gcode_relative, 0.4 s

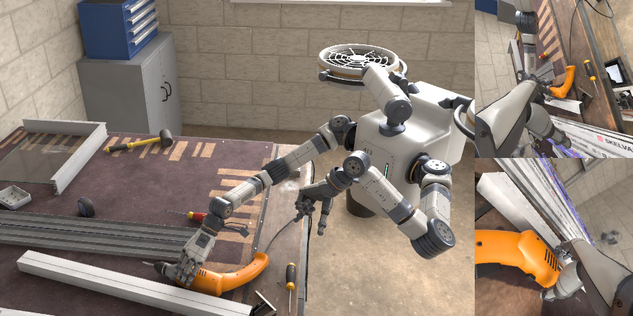R 687 -179 54, 27 -19 -94, 83 55 13, 82, tips 15 -2 124, 21 95 125, 4 95 125, -12 96 122, -28 97 106. L 456 75 303, 61 16 -78, 14 94 30, 71, tips 15 12 123, 15 -104 124, 6 -44 74, -10 -40 66, -21 -39 59. Camera 1176 776 1122, -49 -70 -52, -81 58 -2

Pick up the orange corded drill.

T1 G91 G1 X0.0 Y-0.2 Z-28.2 A0.0 B0.0 C0.0 S82.0
